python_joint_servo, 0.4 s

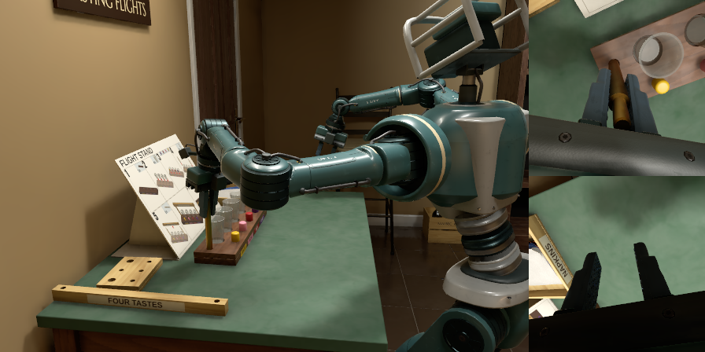R joints 111 27 -120 69 -64 62 -90, 623 -160 138, 24 18 -95, -78 -54 -30, 35. L joints 82 81 -72 101 85 -89 25, 446 452 133, 21 2 -98, 8 -100 0, 15. Torso joints 365. Base. Camera -461 1009 488, 75 -62 -25, -64 -77 -3
right.servo_j([1.937, 0.468, -2.086, 1.204, -1.124, 1.078, -1.573])
right.gripper.move(0.035)
left.servo_j([1.429, 1.412, -1.265, 1.770, 1.491, -1.546, 0.430])
left.gripper.move(0.015)
torso.move(0.365)
base.move(0.000, 0.000, 0.000)

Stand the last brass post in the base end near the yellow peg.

left.servo_j([1.415, 1.415, -1.271, 1.773, 1.485, -1.526, 0.431])
left.gripper.move(0.000)
